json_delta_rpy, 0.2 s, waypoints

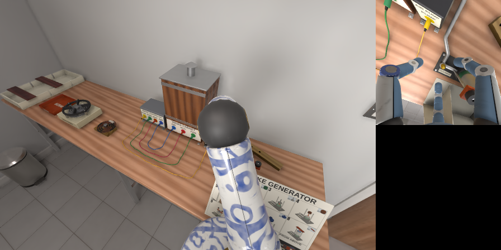R 550 25 962, 19 -3 -98, -46 -89 -6, 69, tips 0 -43 146, 37 22 146, -37 21 147. Base. Camera 23 156 1608, 73 4 -69, 6 -100 0

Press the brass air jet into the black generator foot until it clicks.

{"arm": {"position": {"x": 16.4, "y": 12.8, "z": 29.1}, "rotation": {"roll": 1.8, "pitch": -8.5, "yaw": 0.1}, "thumb": {"thumb_x": 0.0, "thumb_y": -0.2, "thumb_z": 0.0}, "index": {"index_x": 0.4, "index_y": 0.2, "index_z": 0.0}, "middle": {"middle_x": -0.3, "middle_y": 0.3, "middle_z": 0.0}}}
